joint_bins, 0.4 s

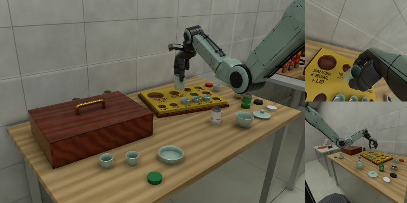R joints 17 30 83 -13 -77 20, 731 -222 144, 1 -1 -100, 80 -61 1, 46, tips 19 22 148, 31 87 150, 8 88 150, -14 52 67. Torso joints 697. Base. Camera -96 771 555, 66 -64 -40, -69 -72 3

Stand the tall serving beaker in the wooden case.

133 156 62 132 168 123 69 128 128 128 128 128 128 128 128 128 128 128 128 128 128 128 128
